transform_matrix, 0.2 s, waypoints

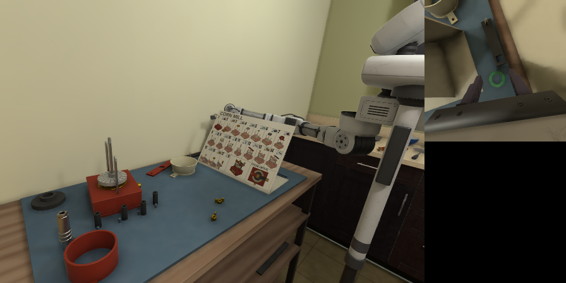R 910 67 968, 7 50 -87, 99 -12 0, 57. Base. Camera 92 948 1362, 65 -69 -30, -71 -70 7
matrix: 0.105 0.992 0.066 0.910 0.859 -0.124 0.496 0.067 0.500 0.004 -0.866 0.968; gripper: 0.057
base: 0.000 0.000 0.000

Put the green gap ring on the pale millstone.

matrix: 0.105 0.992 0.066 0.909 0.859 -0.124 0.496 0.066 0.500 0.004 -0.866 0.949
